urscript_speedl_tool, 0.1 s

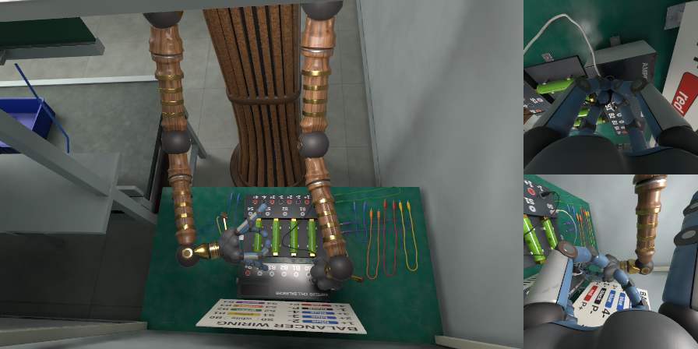R -91 1138 240, 95 21 22, 30 -53 -79, 21, tips 0 -20 163, 144 0 160, 0 20 163, -146 0 157. L 101 1344 136, -14 99 2, 50 9 -86, 6, tips 0 11 178, 13 1 178, 0 -14 177, -13 0 178. Base. Camera 1466, -9 92 39, 99 10 0

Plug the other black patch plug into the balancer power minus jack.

speedl(in_tool([0.000, 0.000, 0.000, 0.00, 0.00, 0.00]), a=5) # right
rq_move(228) # right
set_thumb([0.000, 0.000, 0.000]) # right
set_index([0.000, 0.000, 0.000]) # right
set_middle([0.000, 0.000, 0.000]) # right
set_ring([0.000, 0.000, 0.000]) # right
speedl(in_tool([0.005, 0.003, 0.023, 0.00, 0.00, 0.00]), a=5) # left
rq_move(255) # left
set_thumb([0.000, -0.024, -0.020]) # left
set_index([-0.035, -0.001, -0.030]) # left
set_middle([-0.003, 0.036, -0.030]) # left
set_ring([0.030, -0.001, -0.030]) # left
set_base([0.000, 0.000, 0.00])
